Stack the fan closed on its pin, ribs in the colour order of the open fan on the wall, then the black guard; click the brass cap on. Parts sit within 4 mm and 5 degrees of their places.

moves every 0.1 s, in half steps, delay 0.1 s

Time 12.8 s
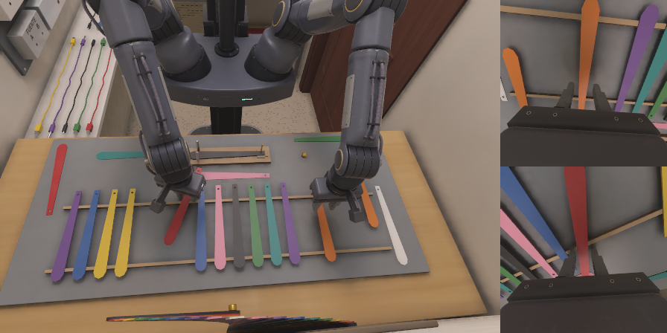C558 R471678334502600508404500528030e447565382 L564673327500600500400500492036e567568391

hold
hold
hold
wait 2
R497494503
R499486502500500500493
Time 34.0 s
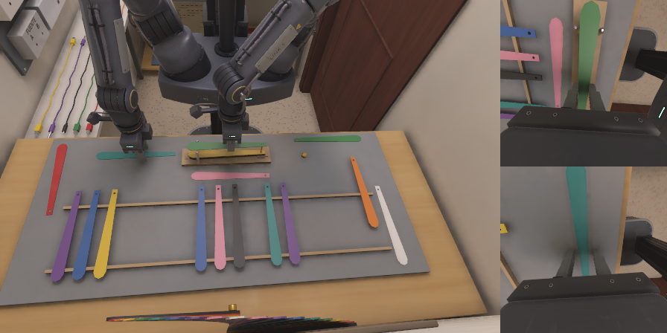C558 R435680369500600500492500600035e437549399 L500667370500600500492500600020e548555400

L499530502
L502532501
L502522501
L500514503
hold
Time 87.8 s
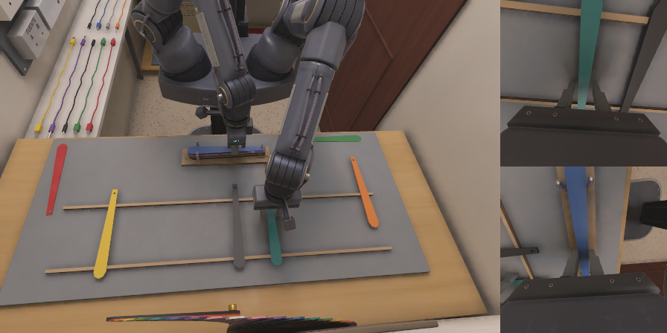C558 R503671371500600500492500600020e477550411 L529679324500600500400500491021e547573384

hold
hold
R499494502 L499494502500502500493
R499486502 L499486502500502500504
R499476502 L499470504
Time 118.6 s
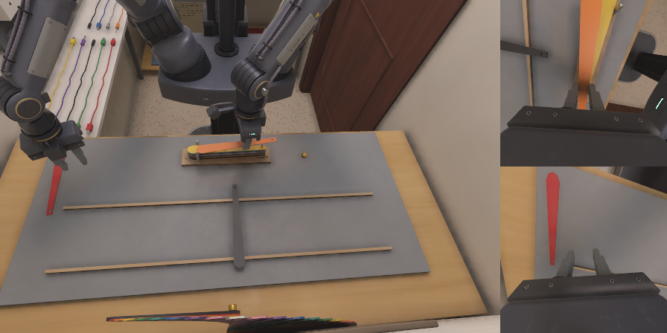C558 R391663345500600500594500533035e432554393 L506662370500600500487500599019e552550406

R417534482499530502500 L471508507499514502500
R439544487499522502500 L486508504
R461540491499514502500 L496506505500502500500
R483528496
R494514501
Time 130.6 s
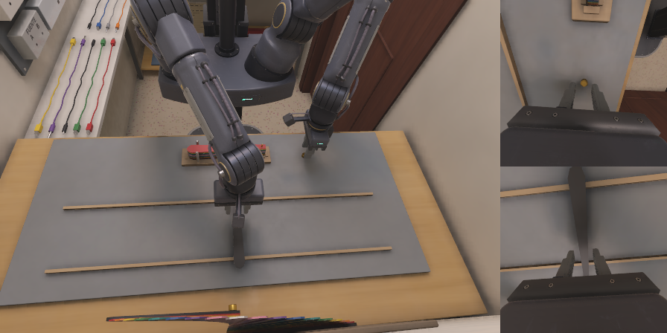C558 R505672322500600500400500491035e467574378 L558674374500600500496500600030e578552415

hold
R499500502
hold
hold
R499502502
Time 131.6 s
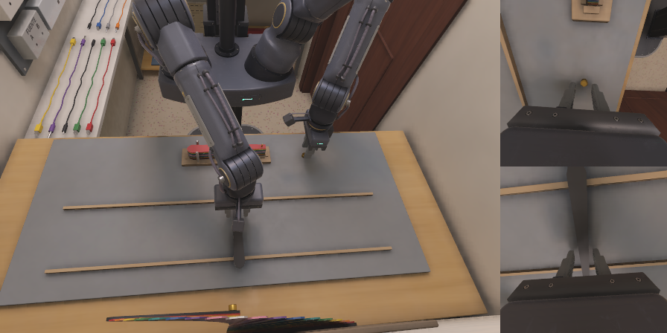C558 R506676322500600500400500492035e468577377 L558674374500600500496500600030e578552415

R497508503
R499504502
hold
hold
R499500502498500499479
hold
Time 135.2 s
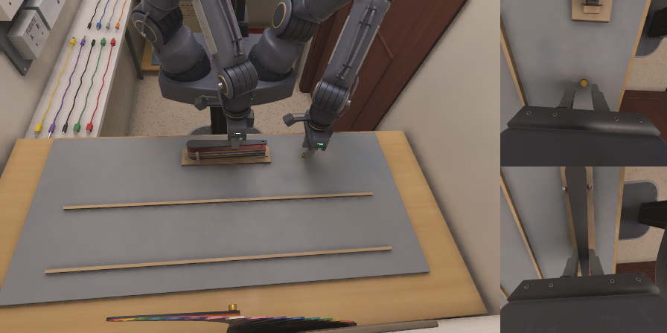C558 R503663371500600500492500600019e473546415 L558674374500600500496500600030e578552415

hold
R499502502 L499504502
R497504503 L497510503
R497506503 L497516503
R499506502 L497520503
R497508500 L499518502
R497508500 L497512500
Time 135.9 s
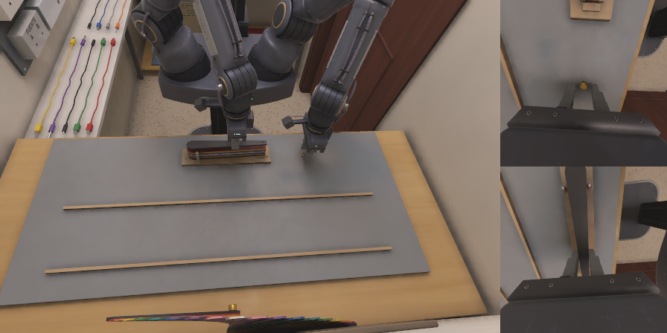C558 R503665371500600500491500600019e474547414 L558678374500600500496500600030e577554412

R499510502 L499508502
R499512502
R497510503 L499500502
R497506503
hold
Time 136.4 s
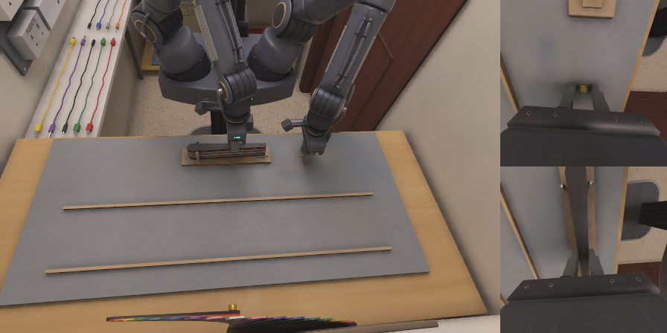C558 R502668371500600500491500600019e475548412 L558680374500600500496500600030e577555411

hold
hold
R499498502500500500513 L499498502500500500479
hold
hold
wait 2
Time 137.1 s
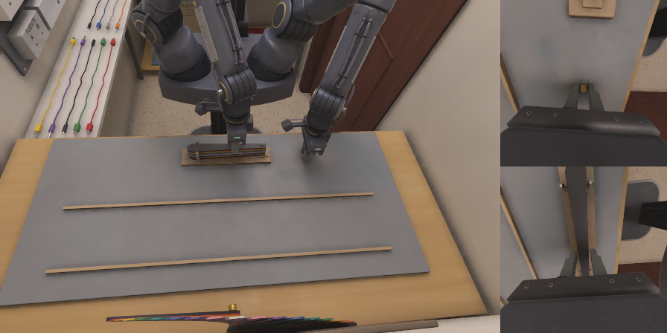C558 R503668371500600500491500600032e475548412 L558680374500600500496500600015e577555411

hold
R499494502 L499494502
R499486502 L499488502
R496472502 L496474502
R493454502 L492458504
R482442501 L483442502
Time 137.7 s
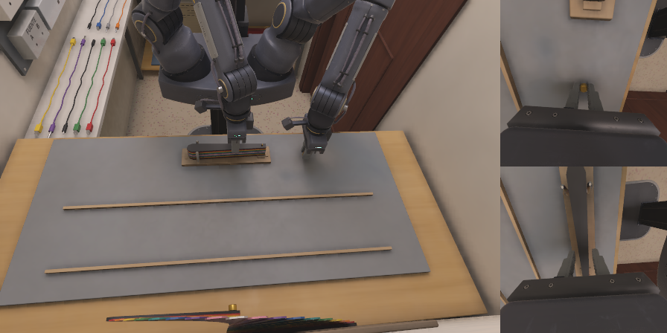C558 R502662371500600500492500600032e472545415 L557675374500600500496500600015e577552415

R461434497 L469430500
R435442494 L453432498
R413460494 L437446498
R394476491 L423462497
R379490490 L413480496
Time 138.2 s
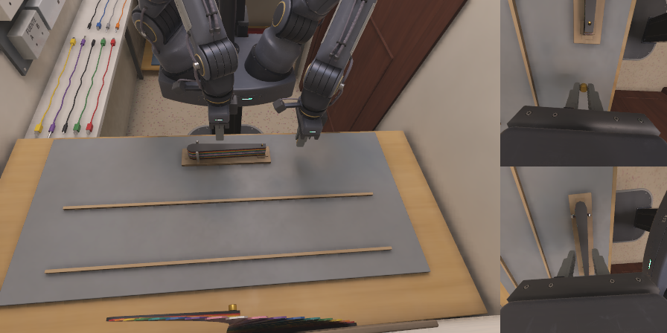C558 R486649369500600500491500600032e455539421 L546660373500600500496500600015e573546422

R372496489 L410490497
R375498489 L422496498
R385500492 L439500499
R410500494 L457504499
R430498495 L472504500
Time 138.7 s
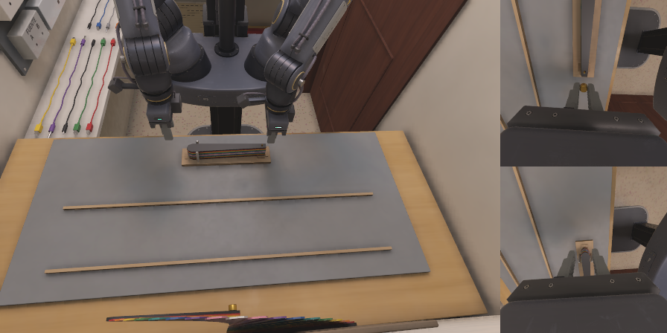C558 R454649367501600500491500600032e438538423 L525658373500600500496500600015e565547415

R456498498 L486504501
R477498500 L496504502
hold
hold
hold
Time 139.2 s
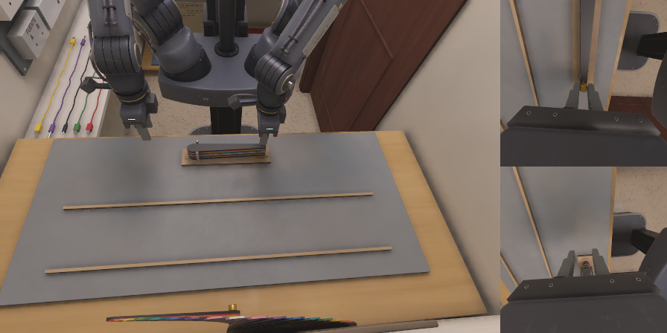C558 R445649366500600500491500600032e436538424 L523660372500600500496500600015e563548413

hold
hold
R503500503
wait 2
R502498501
hold
L502500501
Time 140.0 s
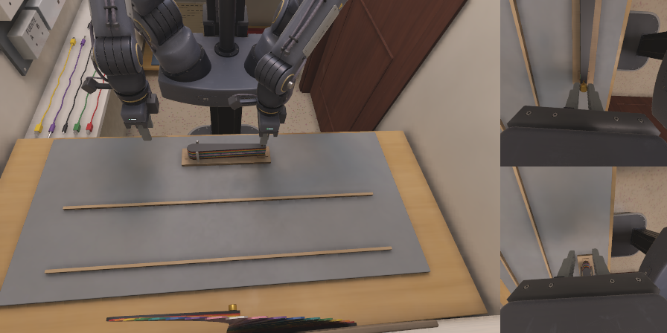C558 R446649366500600500491500600032e436538424 L523660372500600500496500600015e563548413

L502506501
L500512503
L500516503
L500516503
L500514503
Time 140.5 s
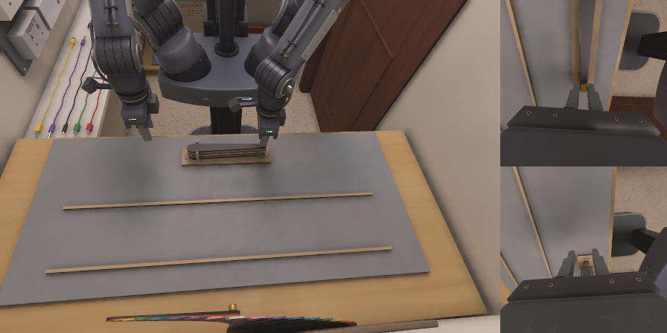C558 R446649366500600500491500600032e436538424 L523663372500600500496500600015e563549411

L500510503
L502506501
L500506500
hold
L499502502
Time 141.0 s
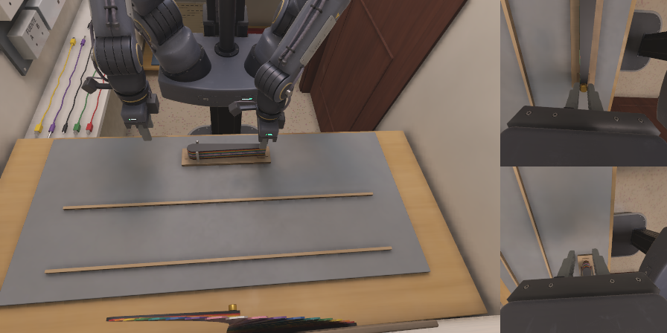C558 R446649366500600500491500600032e436538424 L523665372500600500496500600015e562550410

L500502503
hold
hold
L502500501500500500510
hold
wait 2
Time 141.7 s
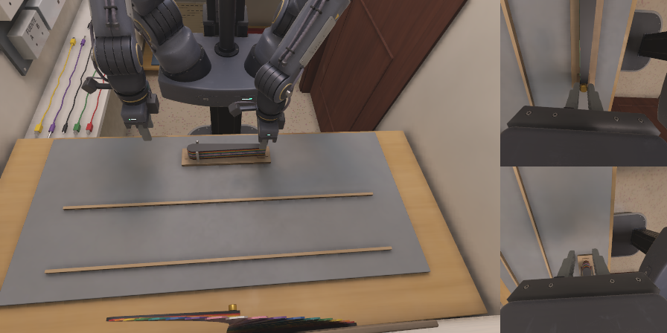C558 R446649366500600500491500600032e436538424 L523666372500600500496500600025e562550409

hold
hold
L499494502
L499488502
L500484503
L500484503
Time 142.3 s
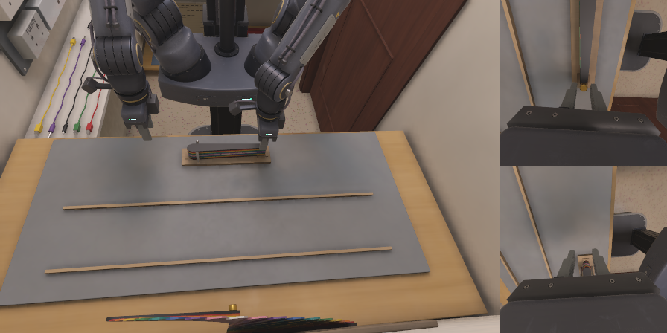C558 R446649366500600500491500600032e436538424 L523664373500600500496500600025e562549411

L500488503
hold
hold
L500498503500500500475
hold
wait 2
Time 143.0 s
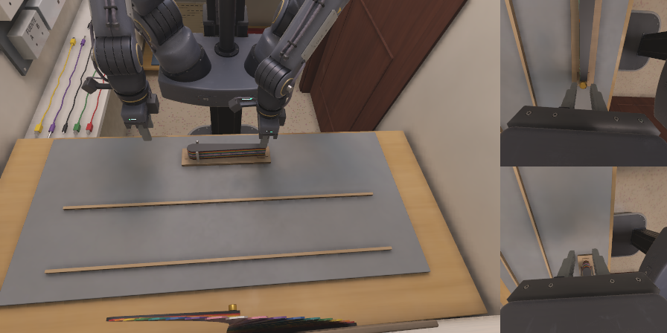C558 R446649366500600500491500600032e436538424 L523662373500600500496500600012e563548412

hold
hold
L500500500
L500504500
L500506503
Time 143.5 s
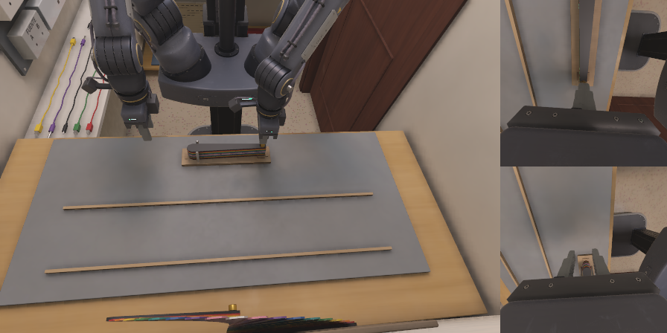C558 R446649366500600500491500600032e436538424 L523662373500600500496500600000e563549411

L500508503
L500508503
L499508502
L499512502
L502516501
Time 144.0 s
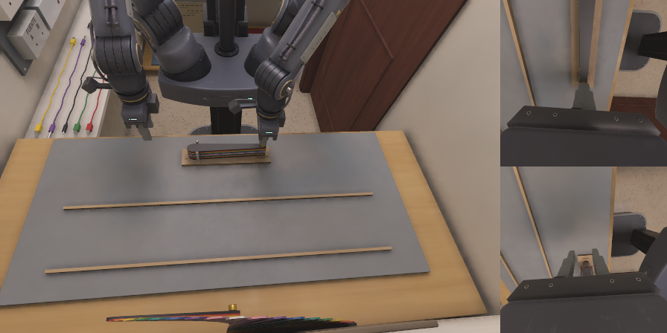C558 R446649366500600500491500600032e436538423 L523664373500600500496500600000e562549411

L502520501
hold
hold
L500510503
L500500503
L500496503
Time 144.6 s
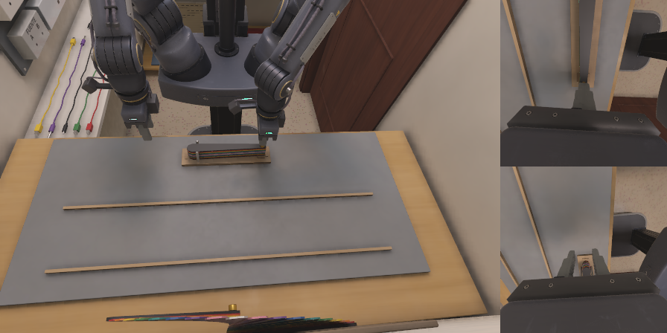C558 R446649366500600500491500600032e436538423 L523664373500600500496500600000e562549411

L500492503500500500527
L500492503
hold
hold
hold
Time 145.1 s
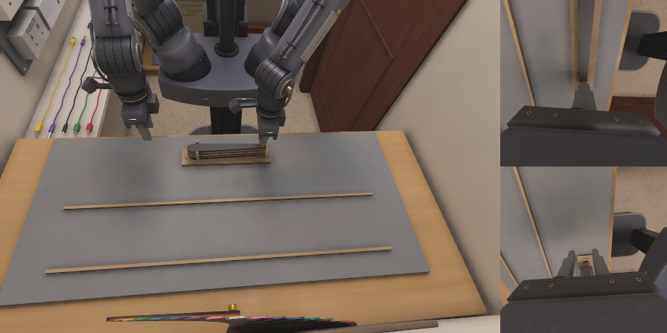C558 R446649366500600500491500600032e436538424 L523663373500600500496500600021e563549411

hold
hold
L499506502
L499512502
L502512501
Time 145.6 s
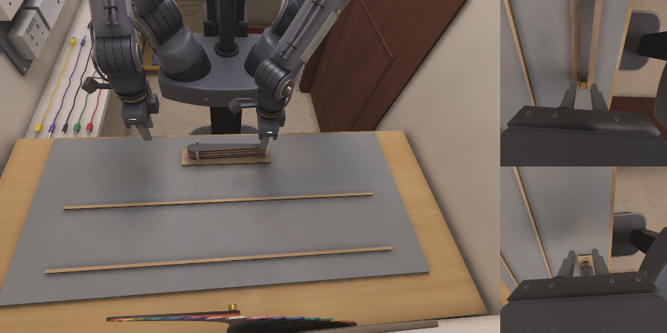C558 R446649366500600500491500600032e436538424 L523664373500600500496500600027e562549410

L502508501
hold
hold
L499498502500502500485
hold
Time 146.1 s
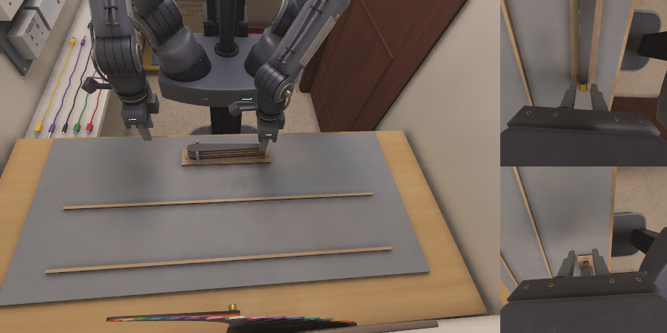C558 R446649366500600500491500600032e436538424 L523665373500600500496500600027e562550409

hold
L502500501
hold
L502498501
L500496503498498499495
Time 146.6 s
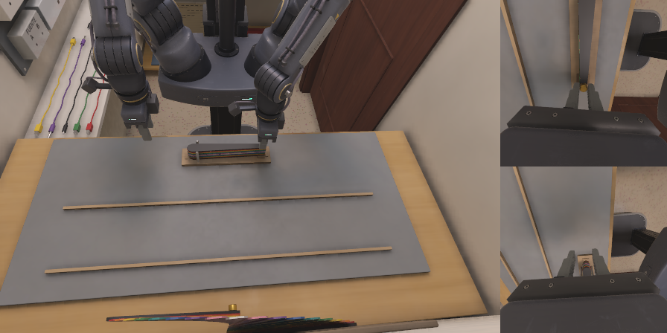C558 R446649366500600500491500600032e436538424 L523665373500600501497499600015e562550409

hold
hold
hold
hold
L502502501500500500515
hold
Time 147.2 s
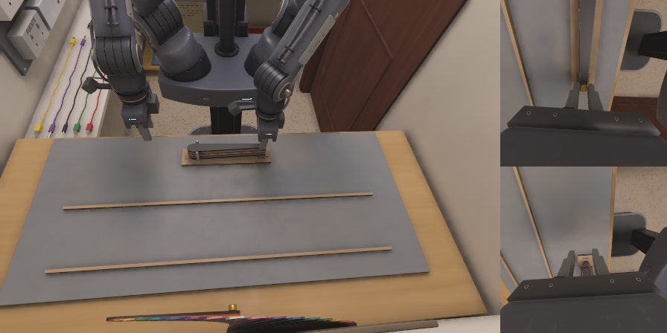C558 R446649366500600500491500600032e436538424 L523665373500600500496500600015e562550410

hold
L499500502
L499498502500500500520
L500492503
L500482503
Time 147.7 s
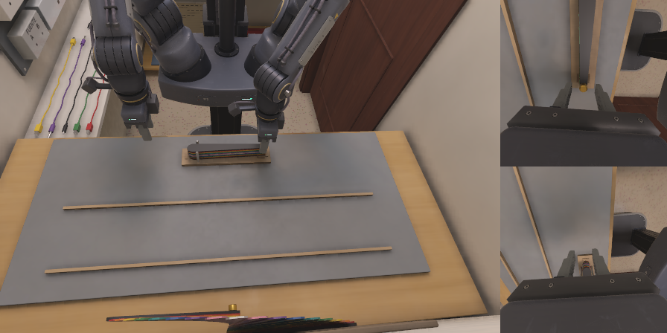C558 R446649366500600500491500600032e436538424 L523665373500600500496500600050e562549410

L502468501
L506454502
L519438505
L535426505
L556426507
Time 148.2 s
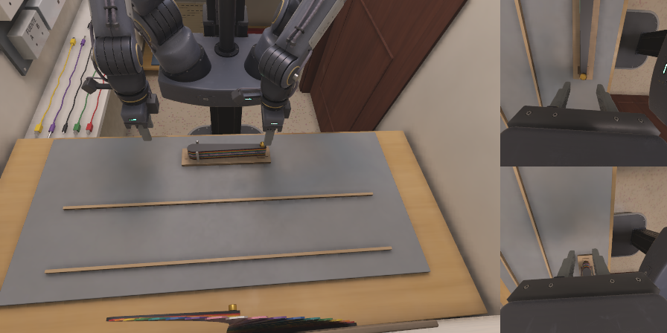C558 R446649366500600500491500600032e436538424 L527651373500600500496500600050e567545421

L578432509
L592448510
L596464511
L586480508
L571490508500500500500
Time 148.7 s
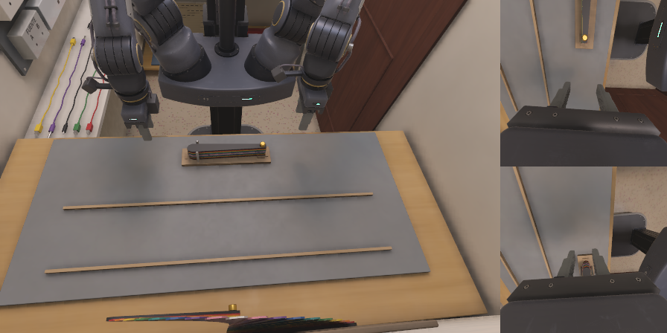C558 R446649366500600500491500600032e436538424 L550638375500600500496500600050e574541439

L549496506
L529498505
L513500503
hold
hold
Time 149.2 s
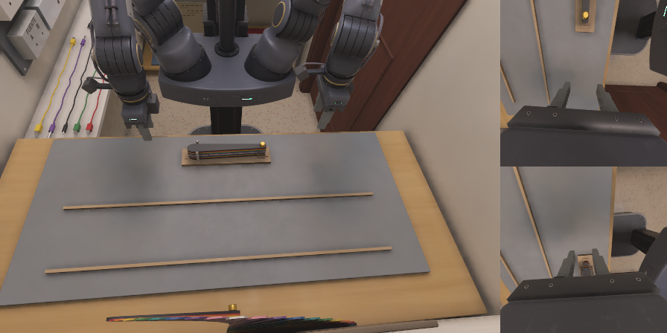C558 R446649366500600500491500600032e436538424 L558638376500600500496500600050e575541442

hold
hold
hold
L497498500
hold
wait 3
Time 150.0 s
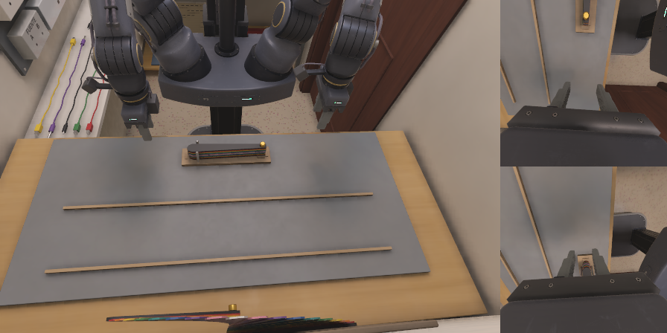C558 R446649366500600500491500600032e436538424 L558638375500600500496500600050e575541442

hold
hold
hold
hold
hold
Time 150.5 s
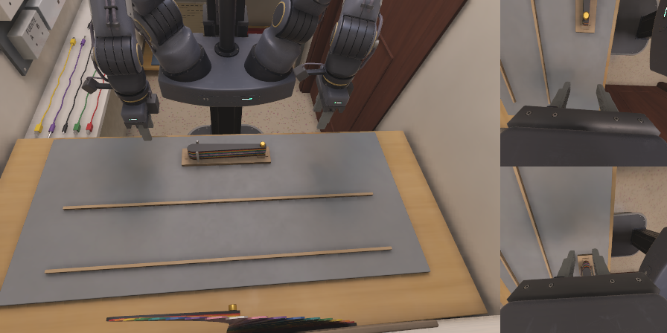C558 R446649366500600500491500600032e436538424 L558638375500600500496500600050e575541442

done
